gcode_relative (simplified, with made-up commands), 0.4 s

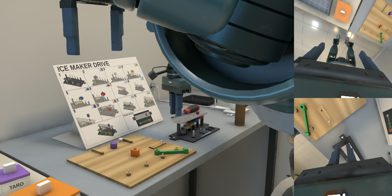R 431 -448 950, -1 0 -100, 86 -50 -1, 22. L 346 65 1200, 0 0 -100, 0 -100 0, 110. Base. Camera -16 507 1226, 50 -84 -21, -86 -51 -1

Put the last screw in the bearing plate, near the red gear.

T1 G91 G1 X2.3 Y19.7 Z0.1 A0.2 B-0.4 C30.3 S22.0
